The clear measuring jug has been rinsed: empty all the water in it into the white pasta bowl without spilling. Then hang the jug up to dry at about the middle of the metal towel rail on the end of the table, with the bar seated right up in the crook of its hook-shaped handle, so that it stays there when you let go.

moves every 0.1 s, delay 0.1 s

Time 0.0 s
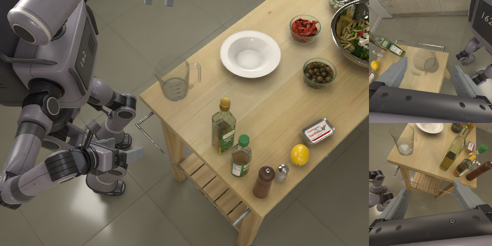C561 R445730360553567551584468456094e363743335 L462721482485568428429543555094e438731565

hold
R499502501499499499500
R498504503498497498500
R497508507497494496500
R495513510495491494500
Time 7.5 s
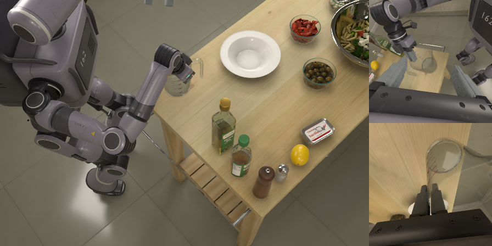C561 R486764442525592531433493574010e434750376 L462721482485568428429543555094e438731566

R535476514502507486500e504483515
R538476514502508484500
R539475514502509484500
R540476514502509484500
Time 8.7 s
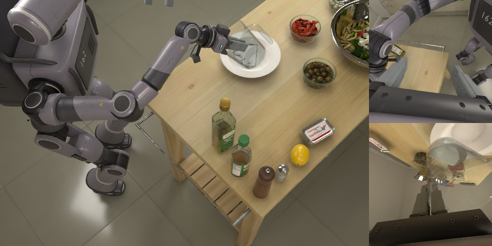C561 R535745456586550513468531590010e440743401 L462721482485568428429543555094e438731566

R531504507498503485500e501508525
R522504506499502489500
R514502504500502493500
R506500502500501496500
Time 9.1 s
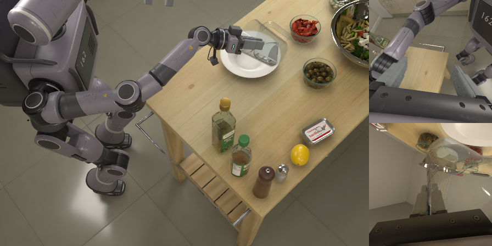C561 R549747459595531507480539590010e441746412 L462721482485568428429543555094e438731565

R502500501
hold
hold
hold
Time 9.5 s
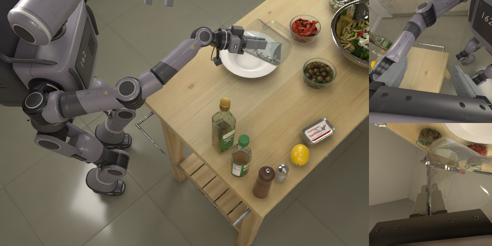C561 R550747460596528506482540590009e441746415 L462721482485568428429543555094e438731565

hold
hold
hold
hold
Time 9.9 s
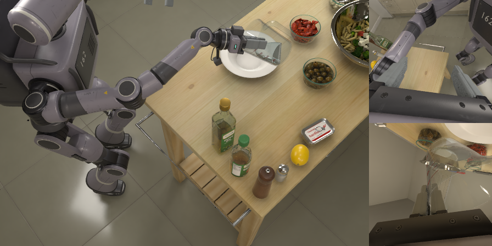C561 R550747460596528506482540590009e441746415 L462721482485568428429543555094e438731565

R501501501500500497500
R503504503499500495500
R506509506498500493500
R508512508498501491500
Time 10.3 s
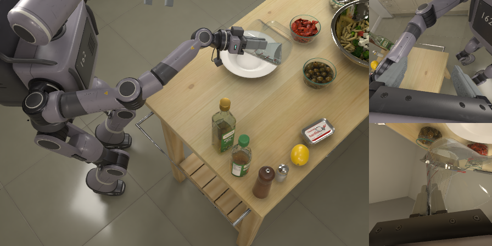C561 R551748460597525506484542589009e441748415 L462721482485568428429543555094e438731565

R508513509498501490500
R507512509497501490500
R505510507497500491500
R502507505498500492500
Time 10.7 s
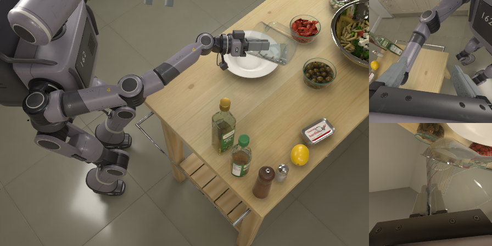C561 R555754464599511504491548587010e440753422 L463721482485568428429543555094e438731565

R500505503499500494500
R499502503500500495500
R499500502500500496500
R499500501500500497500
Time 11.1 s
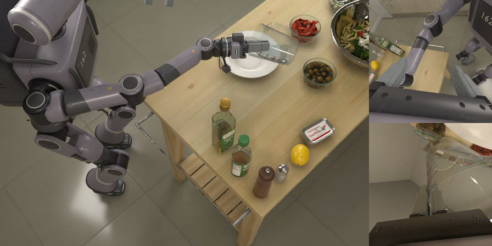C561 R555756466600502504496551586010e440756425 L462721482485568428429543555094e438731565

R499499500500500498500
R499498500500500497500
R499498500
R499499500500500497500
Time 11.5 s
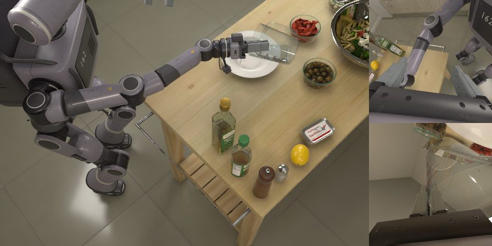C561 R555756466600498504497551586010e440757424 L462721482485568428429543555094e438731565

R499499500
R498499500500500497500
R498498500499500497500
R499498501499500497500
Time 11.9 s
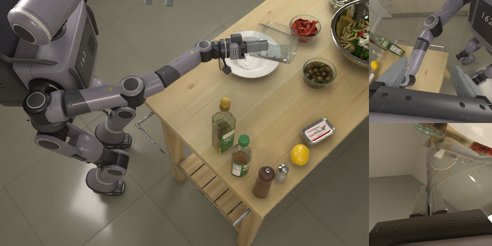C561 R555756466600495504499552586009e440758424 L462721482485568428429543555094e438731565

hold
R498499501500500497500
R498499500
R498499500500500497500
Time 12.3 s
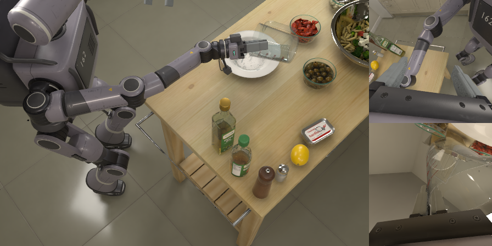C561 R554756467600492504501553585009e440759424 L462721482485568428429543555094e438731565

R498497501500500497500
R498497501500500496500
R498497501500500496500
R498498501499500496500
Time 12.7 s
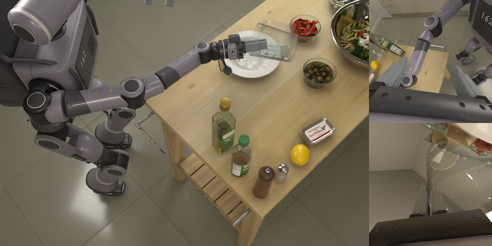C561 R553755467599488504503553584009e440759423 L462721482485568428429543555094e438731565

R498497501499500496500
R497497501500500496500
R497496501500500496500
R497496501499500496500
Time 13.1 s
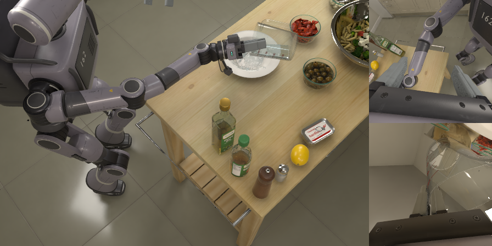C561 R553754467598483505505554584009e440760423 L462721482485568428429543555094e438731565

R497496501500500496500
R496496501500500495500
R496495501499500494500
R495494500499501493500
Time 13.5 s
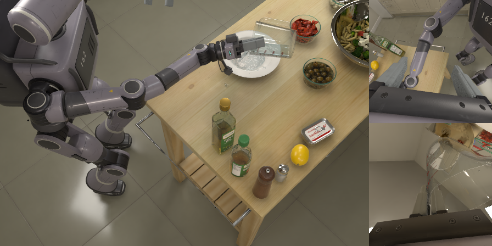C561 R551753468597477505509555583009e440761423 L462721482485568428429543555094e438731565

R494493501499501493500e500498499
R494493502499500493500e500497499
R495492500499500493500e499499499
R494493500499500493500
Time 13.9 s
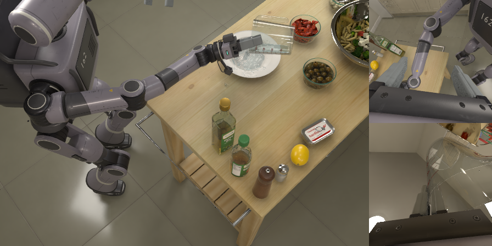C561 R549750469595468505515556582009e440761422 L463722482485568428429543555094e438732565

R494495501499500494500
R495496502499500494500
R496496501499500495500
R497497500
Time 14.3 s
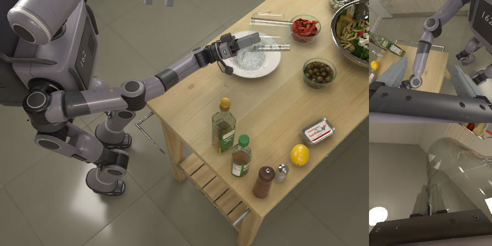C561 R547748469591459506520556581009e440761422 L463722482485568428429543555094e438731566

R499498499500500499500
hold
hold
hold
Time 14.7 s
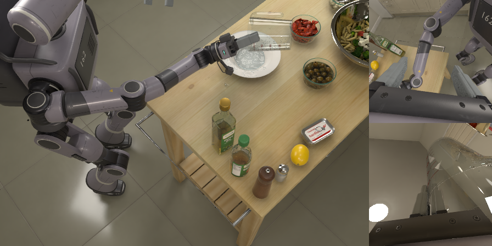C561 R546747469590458506521556580009e440761422 L462721482485568428429543555094e438731566

hold
hold
hold
hold
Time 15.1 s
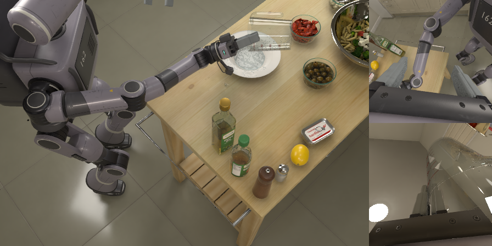C561 R546747469590458506521556580009e440761422 L462721482485568428429543555094e438731566

hold
hold
hold
R502499499501500502500
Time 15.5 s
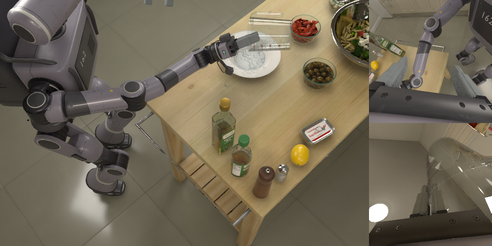C561 R546747469590458506521556580009e440761422 L462721482485568428429543555094e438731566

R505497499501500505500
R508495498502500509500
R510494497503500512500
R507494494503498514500
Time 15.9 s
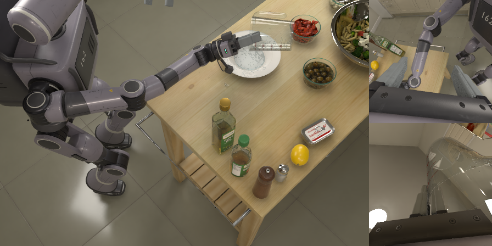C561 R548746469594465505516556581009e440759421 L462721482485568428429543555094e438731566

R502494490502496514500
R491494485501492510500
R480495482500488507500
R470497476500484504500e495492430
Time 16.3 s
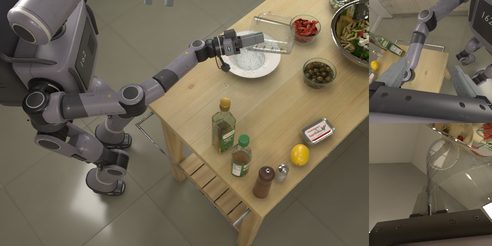C561 R548744465598484511500555584009e441754410 L462721482485568428429543555094e438731566

R463498473500482502500e487492428
R460499471500481502500
R459499472500481502500
R459497472500481502500
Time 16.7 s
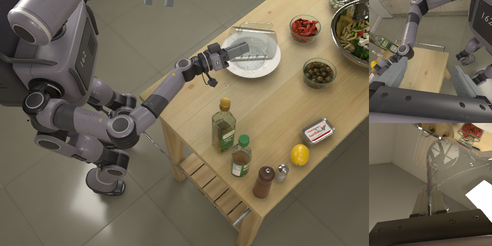C561 R533744454593490536475554580009e435751380 L462722482485568428429543555094e438732565

R459498472500481502500
R459498472500481502500
R459499471500481502500
R461500469500482502500
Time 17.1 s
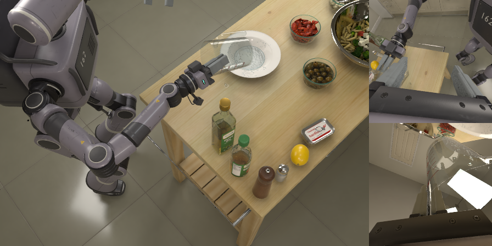C561 R515743442579494560452553569009e421750358 L462721482485568428429543555094e438731565

R463503466499485502500
R467507462499489503500
R472510459499492503500
R476513455498495503500
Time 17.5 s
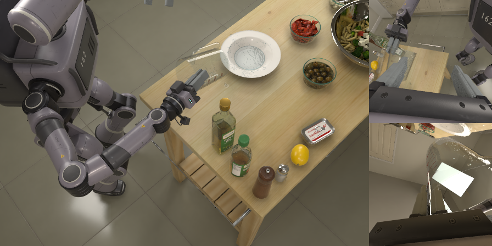C561 R498744428564497577436552556009e404750345 L462721482485568428429543555094e438731565

R478515453498498503500
R479516451498499503500
R479517451498499503500
R480517451498499503500
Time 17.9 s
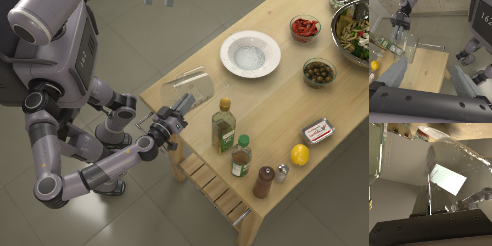C561 R487750409560502580431551551009e387752337 L462721482485568428429543555094e438731565

R480517451498499503500
R480517451498499503500
R479517451497499504500
R480518452497499504500
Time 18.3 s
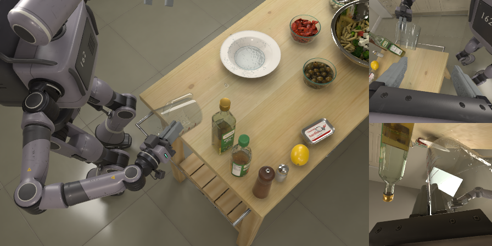C561 R477757388559507581428550548009e373754335 L462721482485568428429543555094e438731565

R481519453497499504500
R484524458497499505500
R486530463495499506500
R490538470493499508500
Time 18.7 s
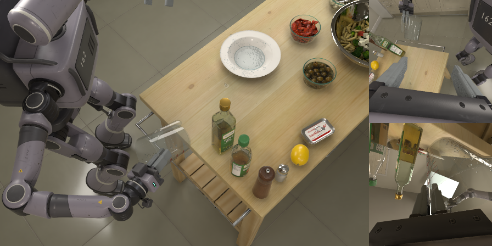C561 R468765369556514581424548544009e366755334 L462721482485568428429543555094e438731565

R494542476492499509500
R496544481492499509500
R495545482492500510500
R495542483492500509500
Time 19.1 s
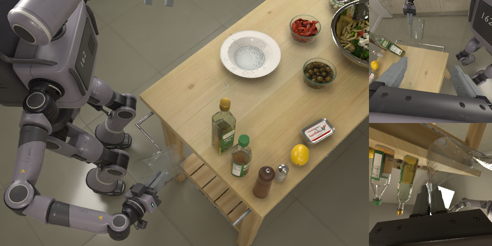C561 R464782358552530580418543538009e367756334 L462721482485568428429543555094e438731565

R496536485493499508500
R497527489495499506500
R498517493497500504500
R499508496498500502500
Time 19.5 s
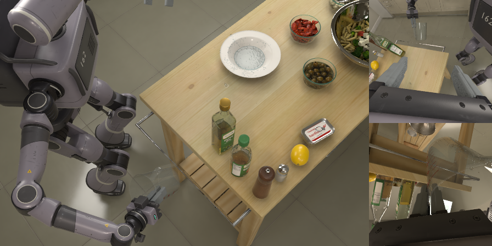C561 R462798352547544577413536533009e371757334 L462721482485568428429543555094e438731565

hold
R500500500
hold
hold
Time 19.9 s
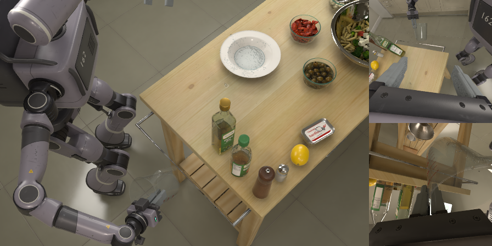C561 R462800350546546576412535532009e372757334 L462721482485568428429543555094e438731565

hold
hold
hold
hold
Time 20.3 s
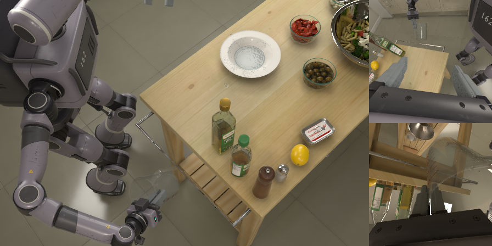C561 R462800350546546576412535532009e372757334 L462721482485568428429543555094e438731565

hold
hold
hold
hold
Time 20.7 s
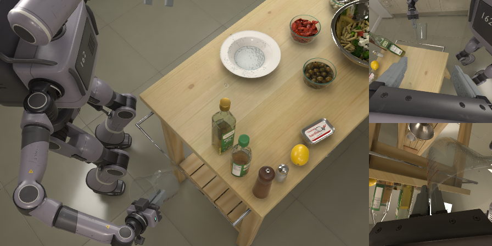C561 R462800350546546576412535532009e372757334 L462721482485568428429543555094e438731565

hold
hold
hold
hold
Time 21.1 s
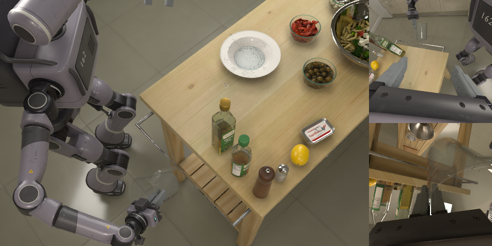C561 R462800350546546576412535532009e372757334 L462721482485568428429543555094e438731565

hold
hold
hold
hold
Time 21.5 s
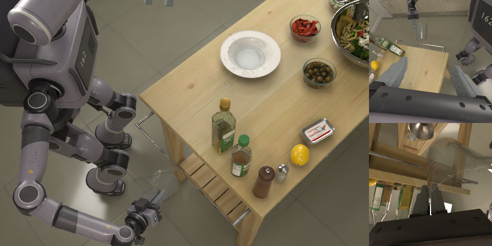C561 R462800350546546576412535532009e372757334 L462721482485568428429543555094e438731565

hold
hold
hold
hold
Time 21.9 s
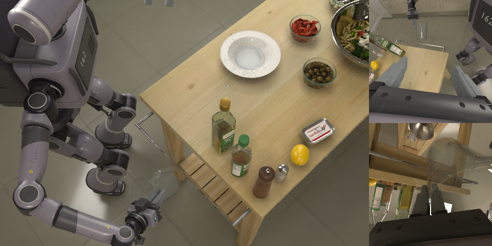C561 R462800350546546576412535532009e372757334 L462721482485568428429543555094e438731565

hold
hold
hold
hold
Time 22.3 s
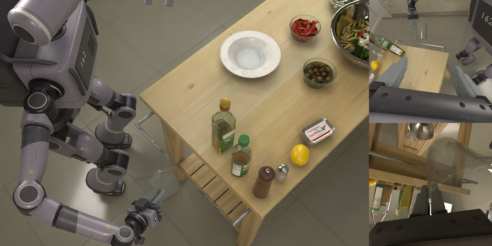C561 R462800350546546576412535532009e372757334 L462721482485568428429543555094e438731565

hold
hold
hold
hold
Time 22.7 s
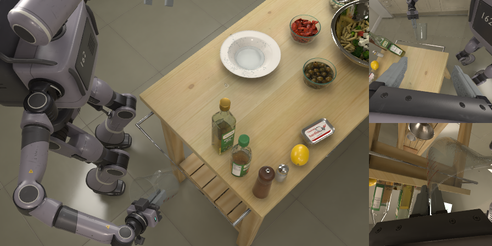C561 R462800350546546576412535532009e372757334 L462721482485568428429543555094e438731565

hold
hold
hold
hold
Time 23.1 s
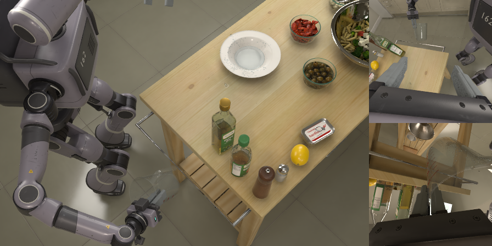C561 R462800350546546576412535532009e372757334 L462721482485568428429543555094e438731565

hold
hold
R502502501
R504505503
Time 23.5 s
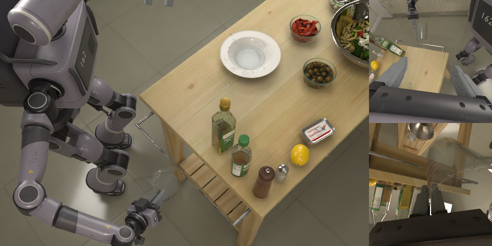C561 R462800350546546576412535532009e372757334 L462721482485568428429543555094e438731565

R507509505
R509512506
R509514508500500501500
R509514509e513500501
